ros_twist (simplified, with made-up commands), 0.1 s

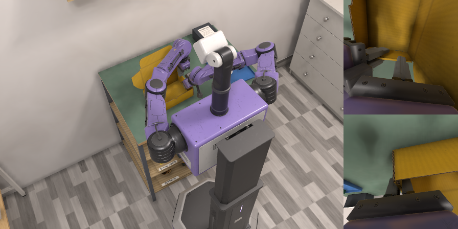R 512 -140 36, 54 2 -84, -4 100 0, 12. L 561 -134 89, 11 1 -99, 99 4 11, 0. Base. Camera -555 497 1475, 53 -26 -81, -51 -86 -6

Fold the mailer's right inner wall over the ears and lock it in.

right_twist: {linear: {x: 0.000, y: 0.000, z: 0.000}, angular: {x: 0.00, y: 0.00, z: 0.00}}
right_gripper: {position: 0.000}
left_twist: {linear: {x: -0.010, y: -0.004, z: 0.000}, angular: {x: 0.00, y: 0.00, z: 0.00}}
left_gripper: {position: 0.000}
cmd_vel: {linear: {x: 0.000, y: 0.000}, angular: {z: 0.00}}
